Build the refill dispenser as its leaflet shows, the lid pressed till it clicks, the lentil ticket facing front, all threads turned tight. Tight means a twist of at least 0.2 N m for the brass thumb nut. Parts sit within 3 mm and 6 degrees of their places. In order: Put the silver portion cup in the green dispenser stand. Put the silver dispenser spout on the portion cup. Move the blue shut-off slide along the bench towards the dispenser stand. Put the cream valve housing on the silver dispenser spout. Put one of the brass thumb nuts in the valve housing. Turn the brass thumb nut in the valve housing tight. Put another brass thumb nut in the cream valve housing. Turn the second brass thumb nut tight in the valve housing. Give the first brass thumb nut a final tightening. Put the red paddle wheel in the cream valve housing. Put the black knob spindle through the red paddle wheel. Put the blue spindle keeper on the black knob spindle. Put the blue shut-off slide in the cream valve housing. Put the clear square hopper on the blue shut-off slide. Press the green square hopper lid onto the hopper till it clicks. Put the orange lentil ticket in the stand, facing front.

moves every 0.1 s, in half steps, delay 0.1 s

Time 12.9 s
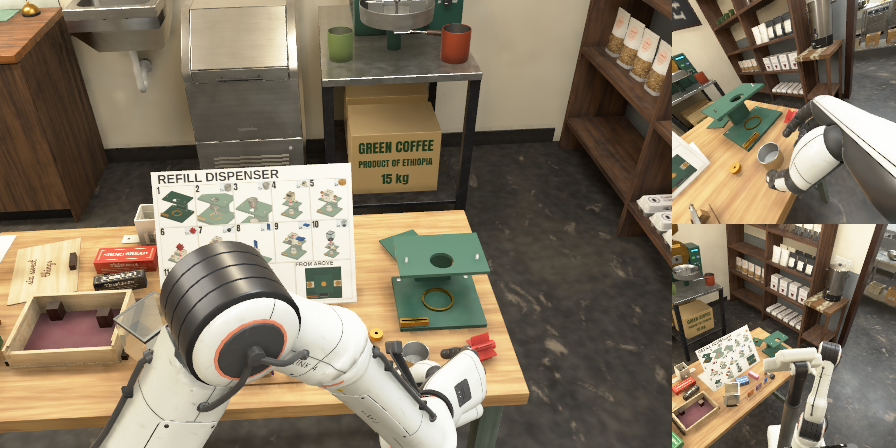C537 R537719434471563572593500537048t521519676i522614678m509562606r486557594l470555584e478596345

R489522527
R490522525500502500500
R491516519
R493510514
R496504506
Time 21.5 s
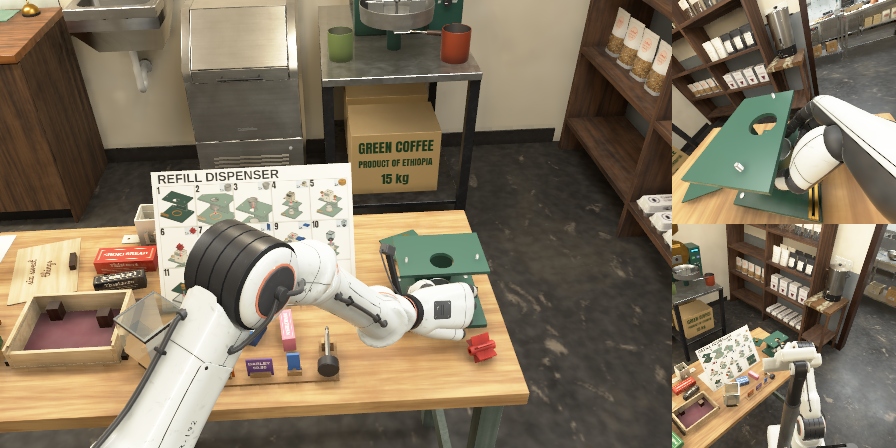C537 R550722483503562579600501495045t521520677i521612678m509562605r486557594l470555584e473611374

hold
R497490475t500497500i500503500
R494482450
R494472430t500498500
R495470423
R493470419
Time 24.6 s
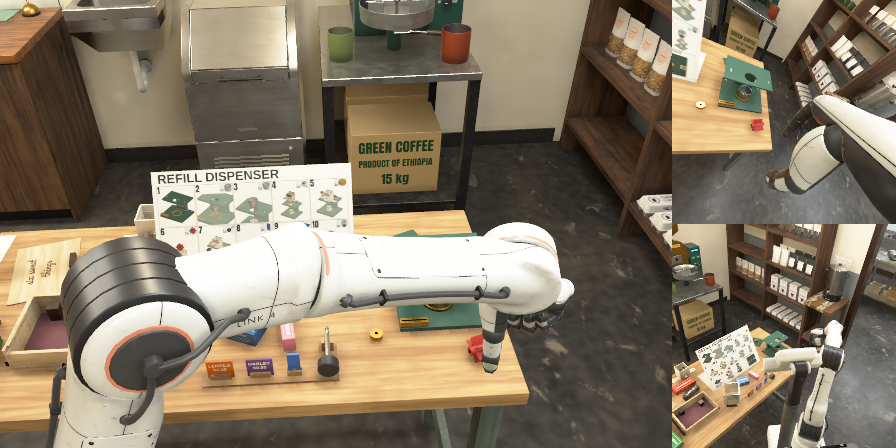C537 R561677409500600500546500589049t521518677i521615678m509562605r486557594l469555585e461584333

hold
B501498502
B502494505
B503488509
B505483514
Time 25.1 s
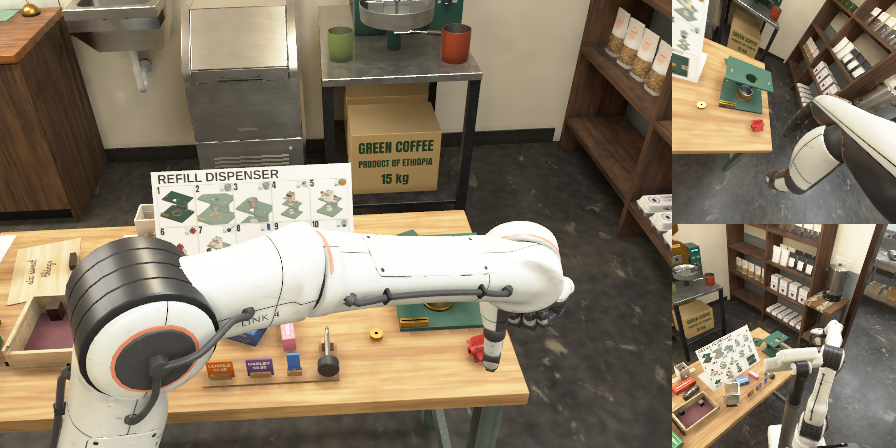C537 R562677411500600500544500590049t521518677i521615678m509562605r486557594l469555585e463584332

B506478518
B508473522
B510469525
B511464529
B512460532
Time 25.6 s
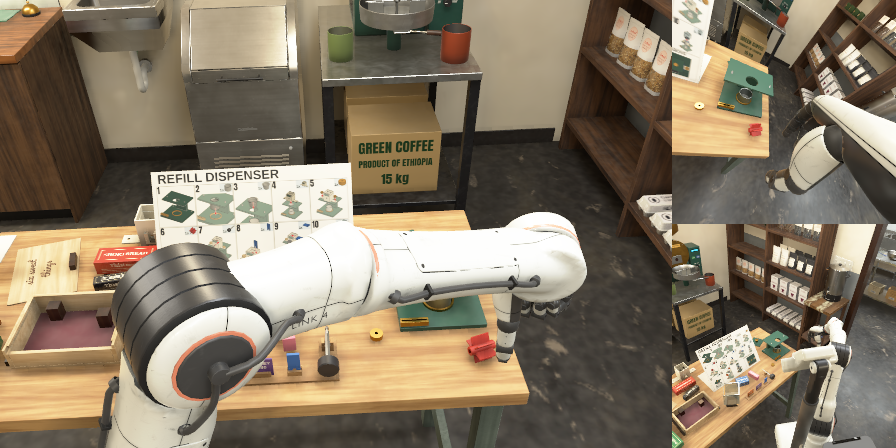C537 R567677416500600500536500593049t521518677i521615678m509562605r486557594l469555585e476584330

B514456536
B515453539
B516449542
B518446545
B520442548
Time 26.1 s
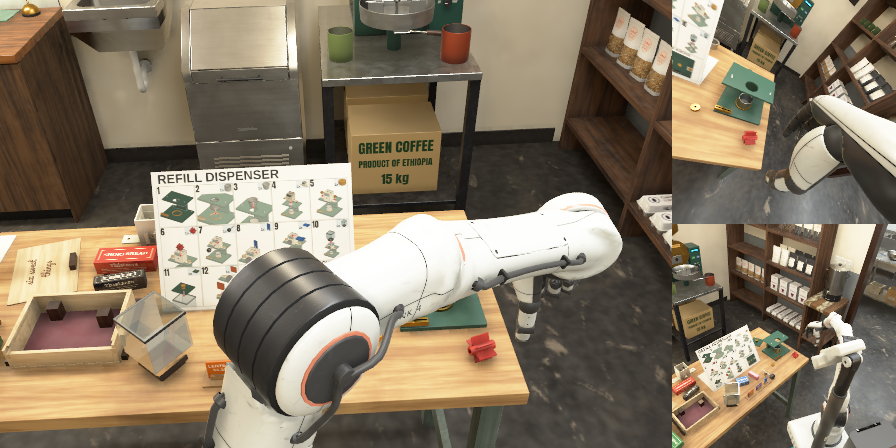C537 R574677426500600500523500597049t521518677i521615678m509562605r486557594l469555585e493584329

B520439550
B520436552
B521436552
R497498499 B523433555
B523432556
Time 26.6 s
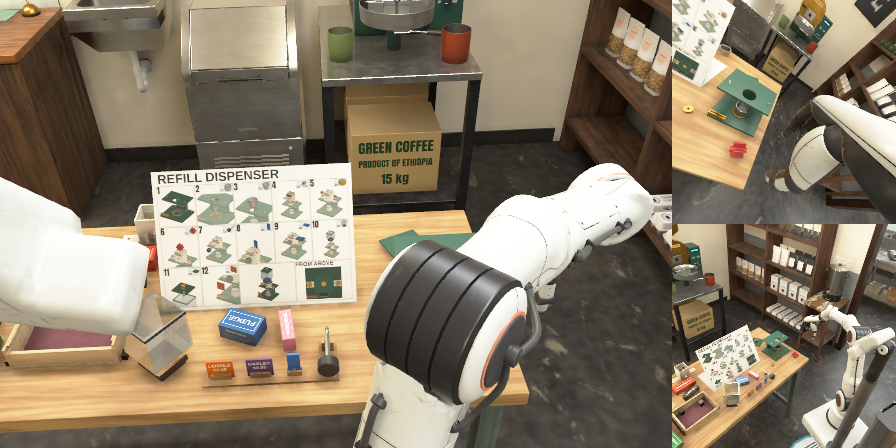C537 R583677444500600500502500600049t521518677i521615678m509562605r486557594l469555585e527584332

B523431557
B524430558
B524429558
B523430557
B524429559
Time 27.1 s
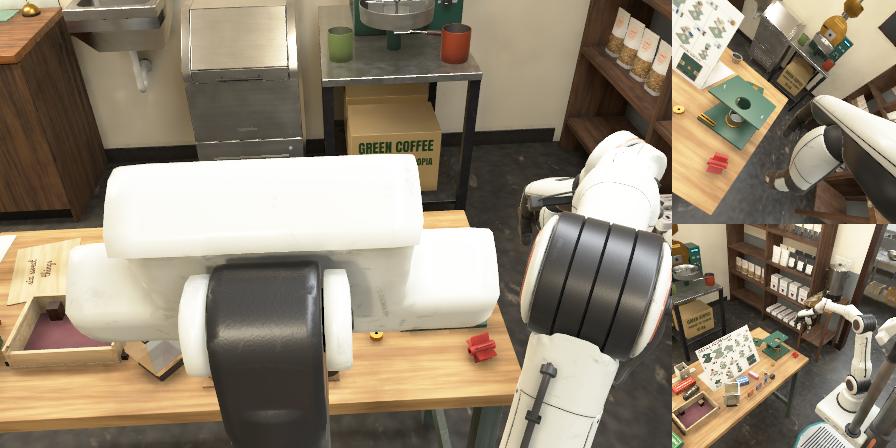C537 R588677462500600500482500598049t521518677i521615678m509562605r486557594l469555585e552584339

B524430558
B524430557
B523432556
B521435554
B521436553
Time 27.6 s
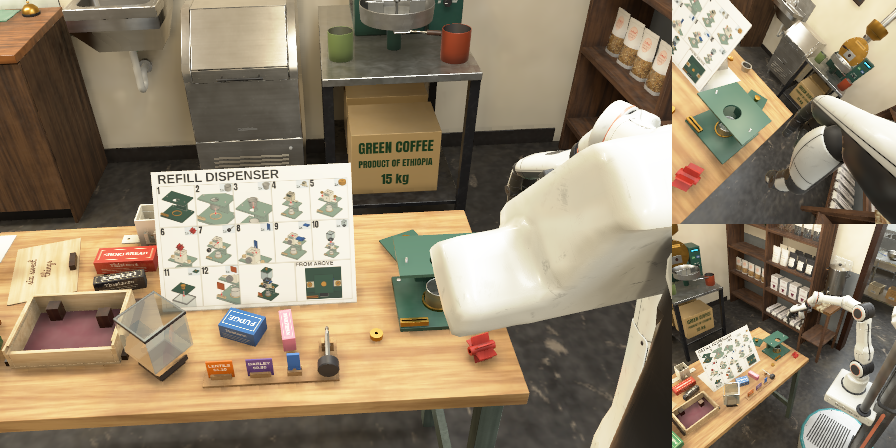C537 R589677482500600500462500592049t521518677i521615678m509562605r486557594l469555585e580584355

B520439550
B519442548
B519443547
B518446544
B516451540
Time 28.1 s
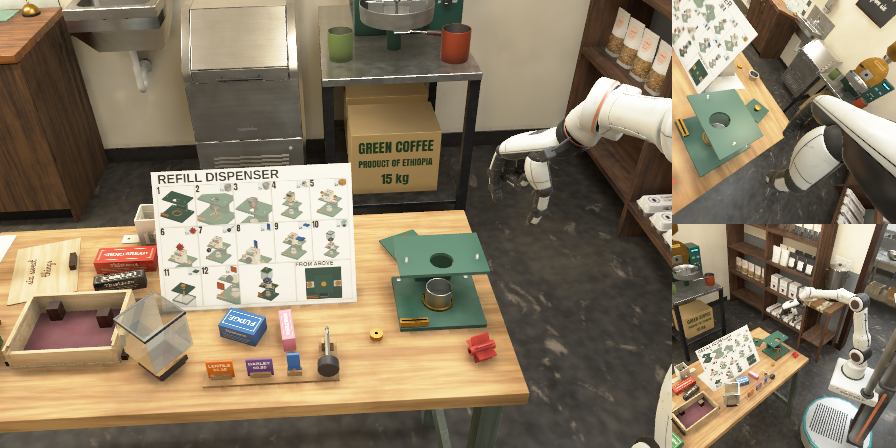C537 R586677499500600500445500584049t521518677i521615678m509562605r486557594l469555585e601584373

B514455537
B513458535
B512463531
B510466527
B508471523
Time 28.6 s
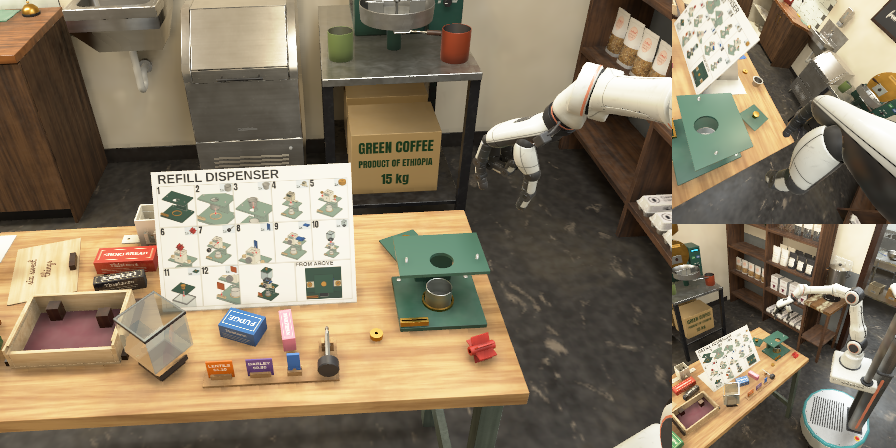C537 R582677510500600500435500576049t521518677i521615678m509562605r486557594l469555585e614584388

B507476520
B506481516
B504485512
B503490508
hold
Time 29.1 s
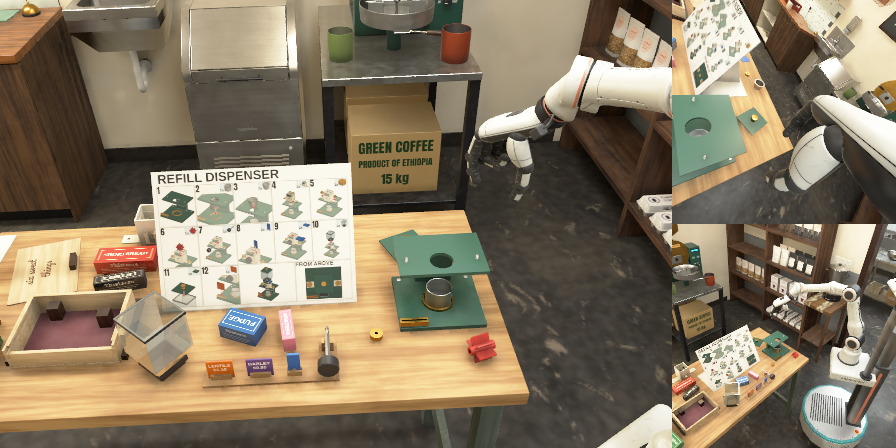C537 R580677516500600500430500571049t521518677i521615678m509562605r486557594l469555585e620584396

B501498502
B500496503
B501491507
B502487510
B502483514
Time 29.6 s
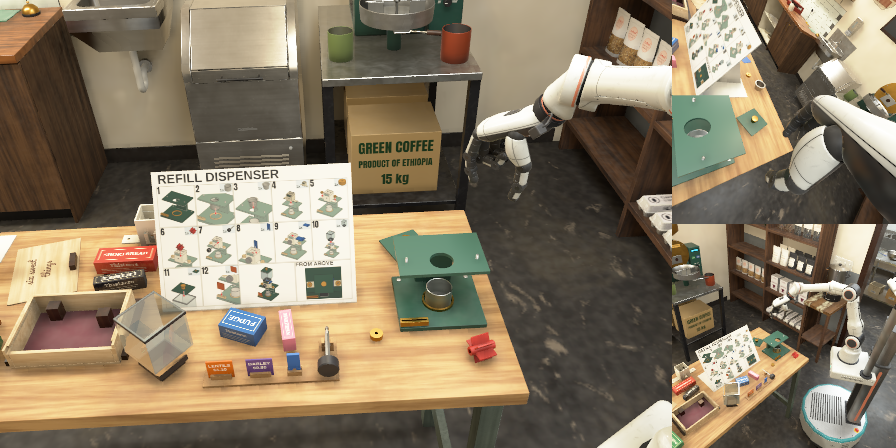C537 R579677517500600500428500570049t521518677i521615678m509562605r486557594l469555585e622584399

B503479517
B503475520
B504471523
B505467526
B505464529
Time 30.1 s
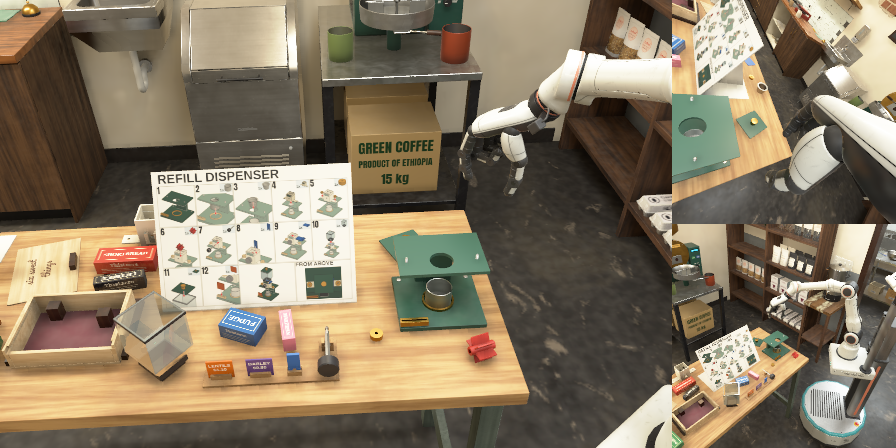C537 R577677522500600500423500564049t521518677i521615678m509562605r486557594l469555585e629584408

B506460532
B507457535
B507454537
B507451540
B508448542
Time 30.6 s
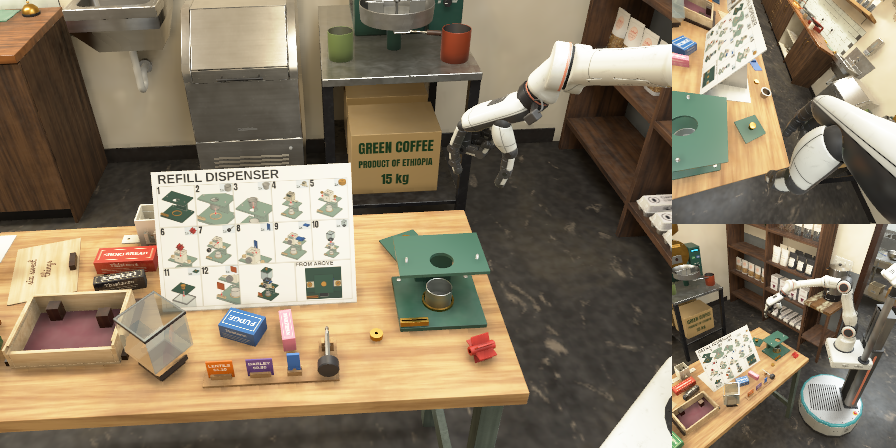C537 R572677529500600500415500553049t521518677i521615678m509562605r486557594l469555585e640584423

B509444545
B510442546
B510440549
B510438551
B511435552
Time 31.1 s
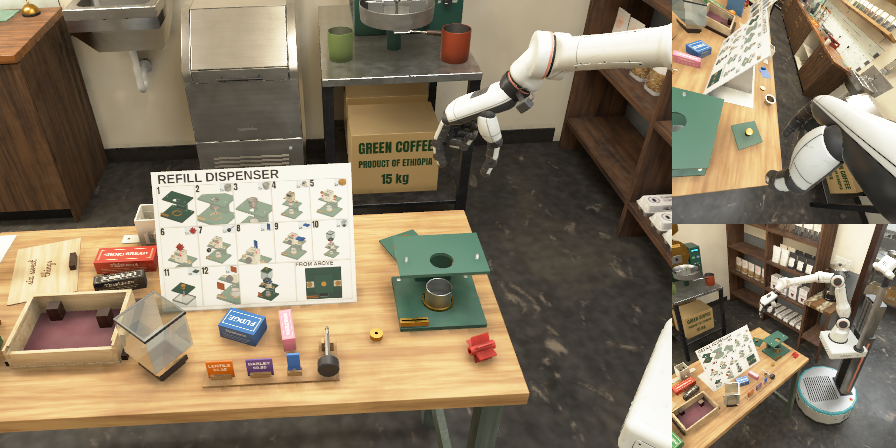C537 R565677538500600500407500537049t521518677i521615678m509562605r486557594l469555585e650584446

B512432554
B512431556
B512430557
B512429558
B512428558
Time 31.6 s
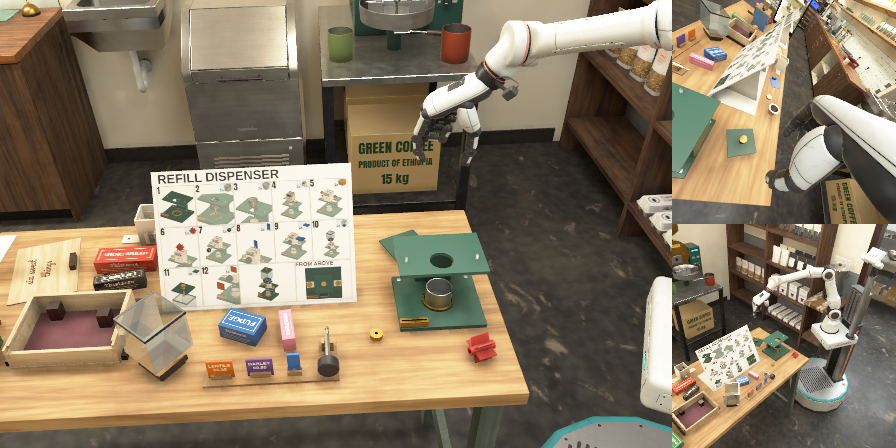C537 R555677546500600500402500519049t521518677i521615678m509562605r486557594l469555585e656584469

B513426559
B513425561
B513424562
B513425561
B513426560
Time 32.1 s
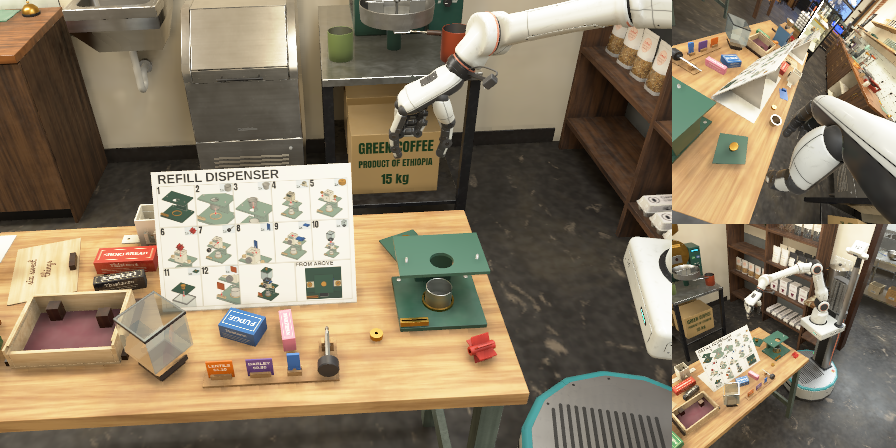C537 R541677553500600500400500494049t521518677i521615678m509562605r486557594l469555585e657584506

B514424561
B513425561
B513426560
B513428558
B513428558
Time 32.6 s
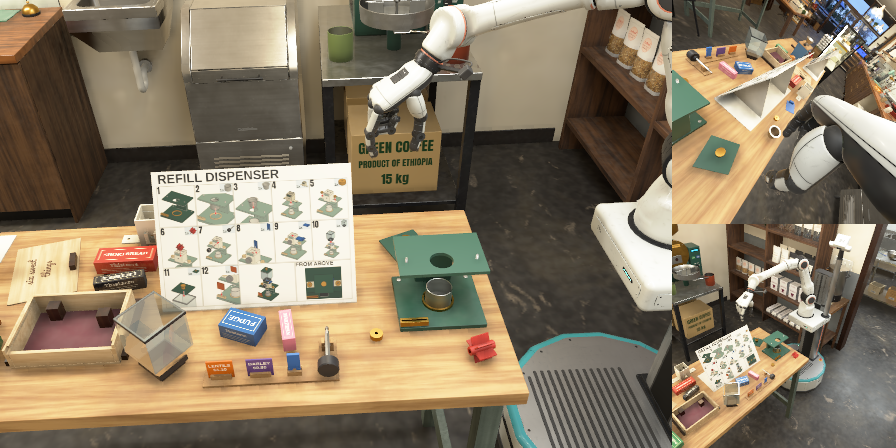C537 R528677556500600500404500474049t521518677i521615678m509562605r486557594l469555585e652585531

B512429557
B512430557
B512432556
B511435553
B510437551
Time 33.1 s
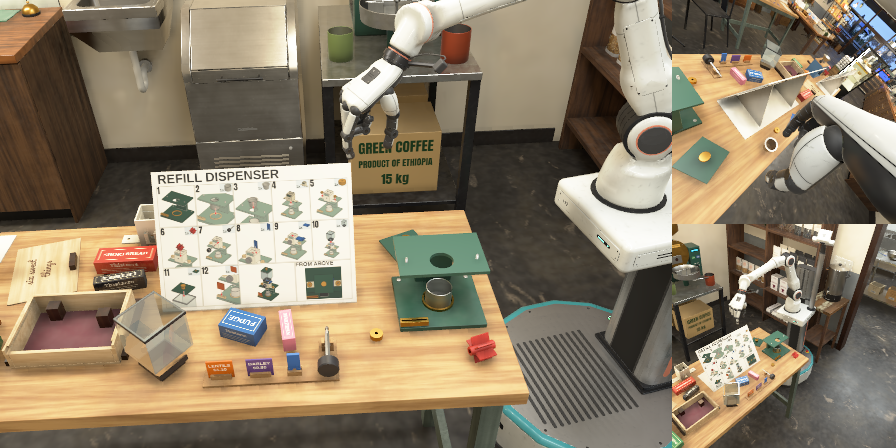C537 R513677557500600500412500452049t521518677i521615678m509562605r486557594l469555585e638584563

B510438550
B510442547
B509442546
B508446543
B508449541
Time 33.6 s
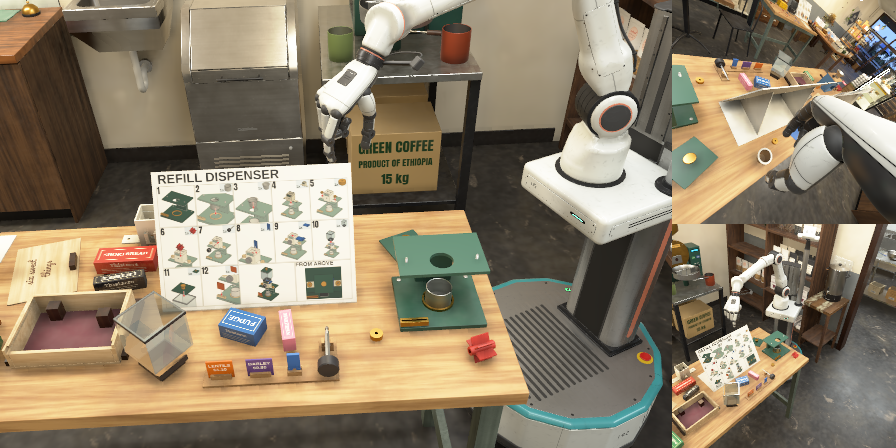C537 R502677555500600500421500439049t521518677i521615678m509562605r486557594l469555585e626584580

B508452539
B507455536
B506459533
B506462531
B505466528
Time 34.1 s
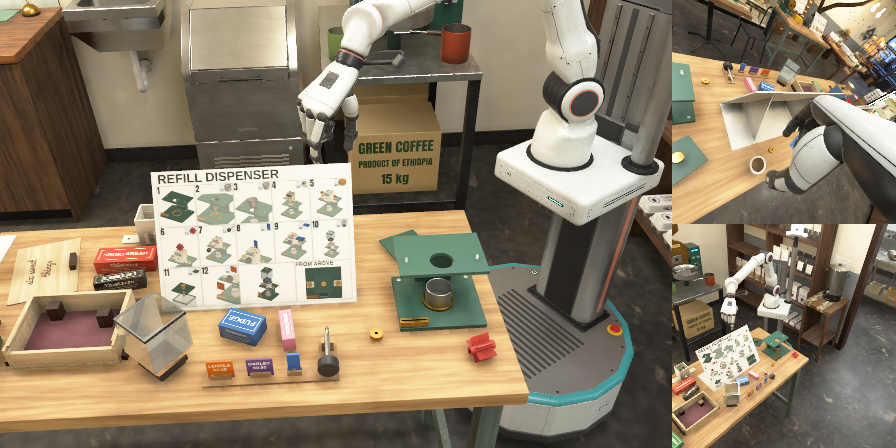C537 R493677552500600500431500427049t521518677i521615678m509562605r486557594l469555585e610584597

B504470524
B504474521
B503478518
B502481515
B502485512
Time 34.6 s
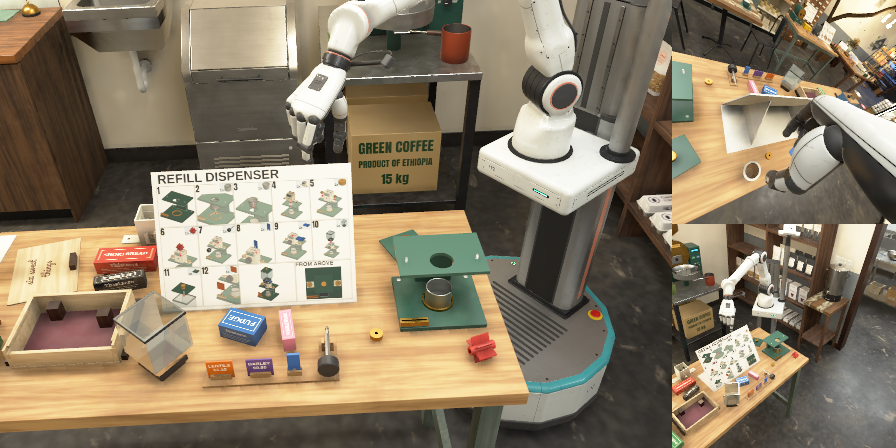C537 R489677549500600500437500422049t521518677i521615678m509562605r486557594l469555585e602584603

B502489509
B501494506
hold
hold
hold
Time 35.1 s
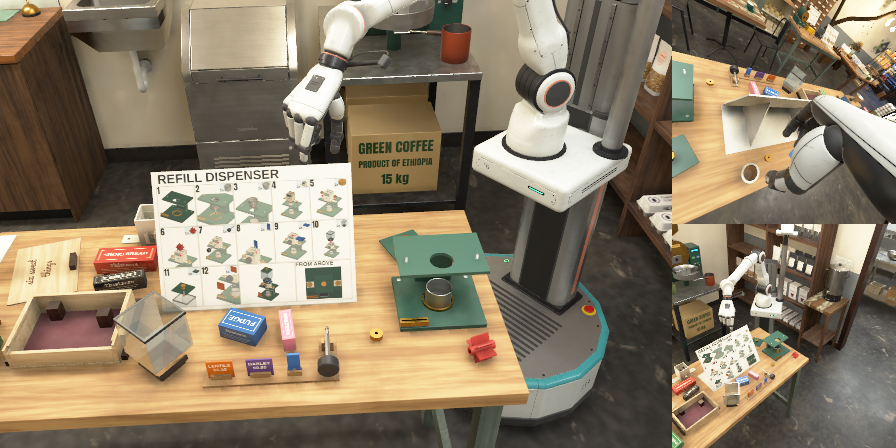C537 R488677548500600500438500421049t521518677i521615678m509562605r486557594l469555585e600584605

hold
R521502512
R543510522
R558528530
R558550535500498500500
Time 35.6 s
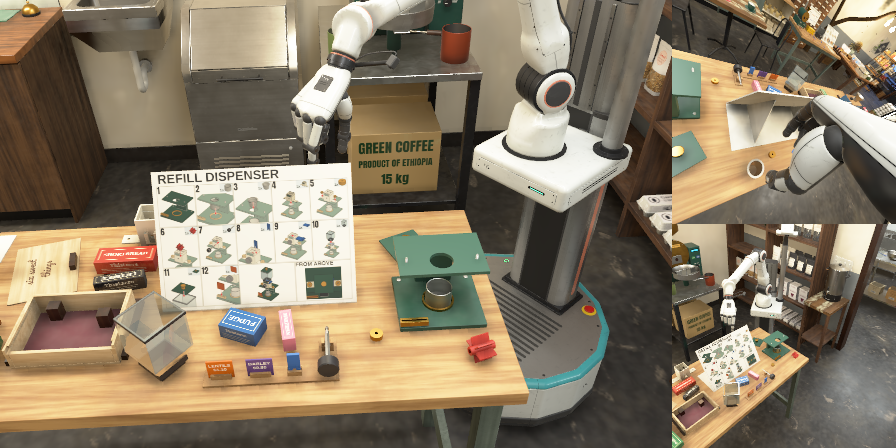C537 R495680552499600500438499421049t521518677i521615678m509562605r486557594l469555585e606582607

R544578532
R526596528
R500600513501502497500
R478592501
R463578493500502500500
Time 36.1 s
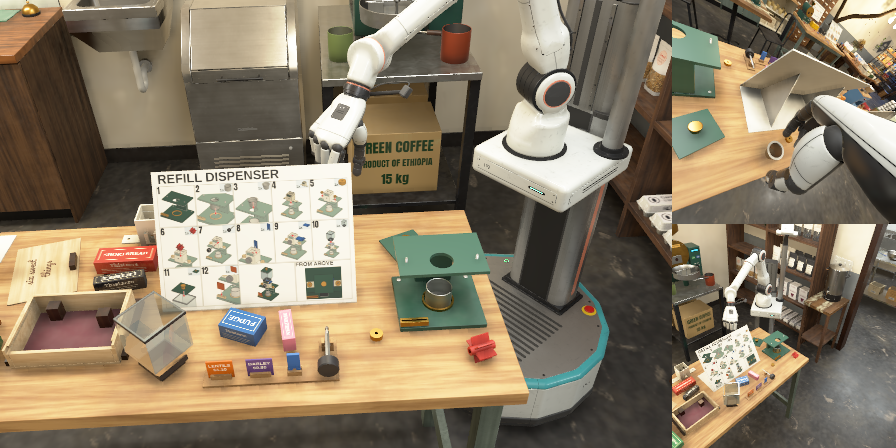C537 R499704558501600500438500421049t521518677i521615678m509562605r486557594l469555585e600584606

R456558487501502502500
R459534484
R466518485499502503500
R478506490
R489502494
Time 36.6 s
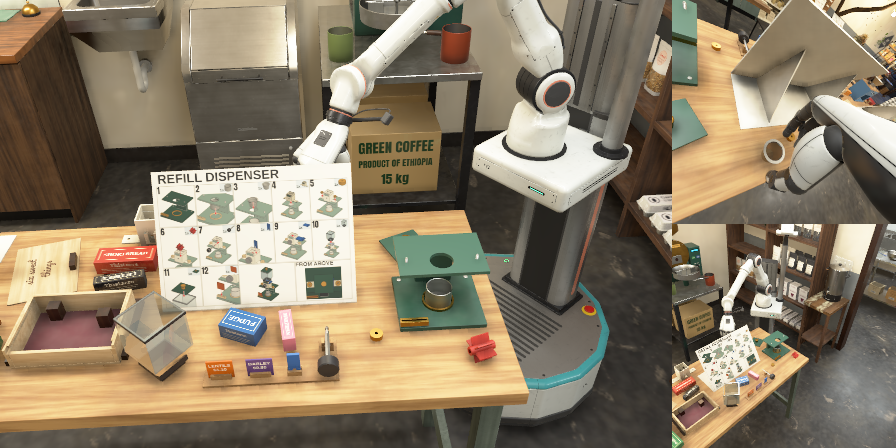C537 R489715554501600500437501422049t521518677i521615678m509562605r486557594l469555585e588590603

hold
hold
hold
hold
hold
R503514496
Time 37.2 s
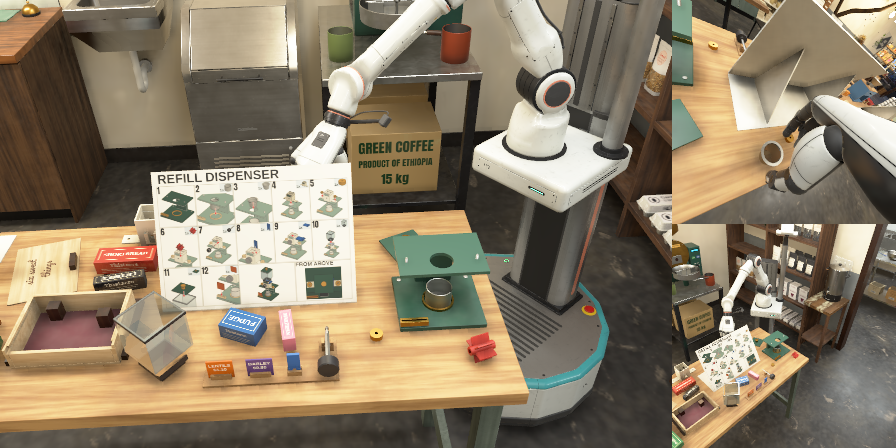C537 R488715554500600500437500422049t521518677i521615678m509562605r486557594l469555585e587591603

R503532492
R504540494
R501534497
R502528499
R503518501
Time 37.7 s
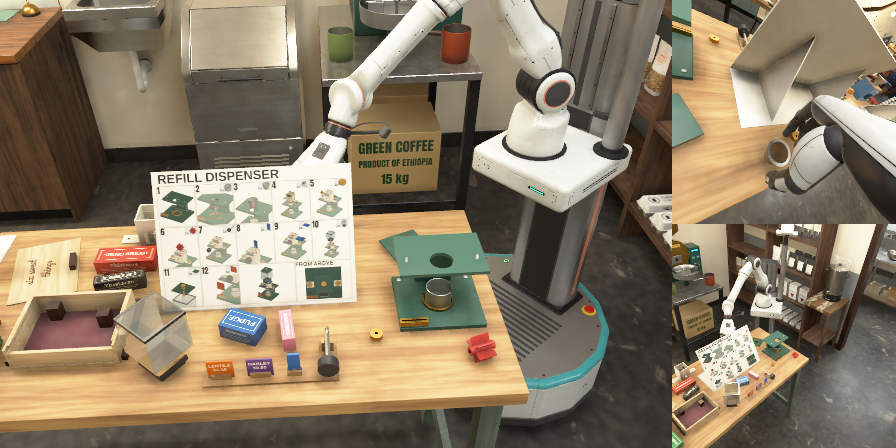C537 R489722552500600500437500422049t521518677i521615678m509562605r486557594l469555585e583593601

R503506501
hold
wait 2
Rt500504500i500497500
Rt500506500i500495500
Ri500495500
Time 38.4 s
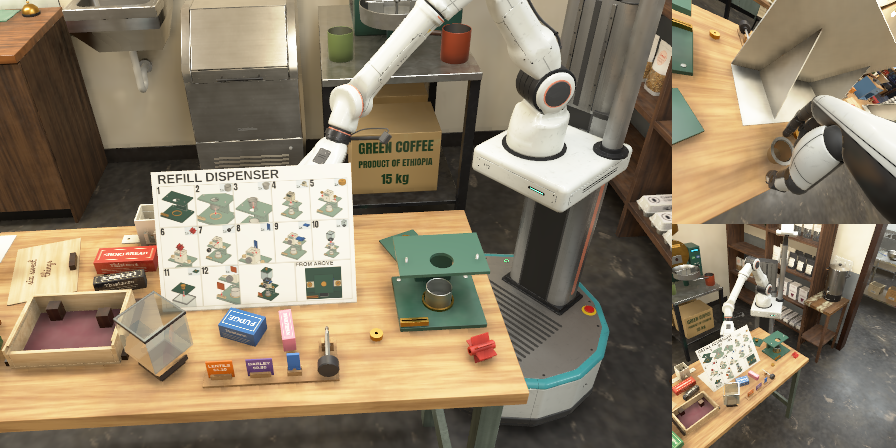C537 R489725552500600500437500422046t521520677i521613678m509562605r486557594l469555585e582594601

Rt500504500i500495500
Rt500504500i500494500
Rt500504500i500494500
Rt500505500i500494500
Rt500505500i500494500
